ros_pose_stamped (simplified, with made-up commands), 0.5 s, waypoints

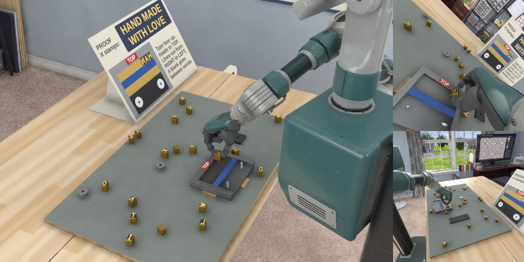R 437 -75 62, -1 -3 -100, 96 29 -1, 6, tips 15 31 124, 16 60 125, 7 44 65, -10 42 57, -22 41 52. Camera -283 707 885, 59 -57 -58, -70 -72 0
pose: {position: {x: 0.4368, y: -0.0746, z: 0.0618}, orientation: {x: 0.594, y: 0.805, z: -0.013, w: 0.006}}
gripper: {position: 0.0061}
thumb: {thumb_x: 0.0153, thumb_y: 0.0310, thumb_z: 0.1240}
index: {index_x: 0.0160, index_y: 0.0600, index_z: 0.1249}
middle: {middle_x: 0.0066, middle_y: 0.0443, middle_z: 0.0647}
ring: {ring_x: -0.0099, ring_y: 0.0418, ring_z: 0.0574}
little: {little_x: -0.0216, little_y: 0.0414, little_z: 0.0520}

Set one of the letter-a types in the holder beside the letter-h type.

pose: {position: {x: 0.4396, y: -0.0815, z: 0.0499}, orientation: {x: 0.596, y: 0.803, z: -0.013, w: 0.006}}
gripper: {position: 0.0000}
thumb: {thumb_x: 0.0154, thumb_y: 0.0375, thumb_z: 0.1229}
index: {index_x: 0.0164, index_y: 0.0547, index_z: 0.1234}
middle: {middle_x: 0.0065, middle_y: 0.0442, middle_z: 0.0655}
ring: {ring_x: -0.0101, ring_y: 0.0416, ring_z: 0.0575}
little: {little_x: -0.0212, little_y: 0.0408, little_z: 0.0524}
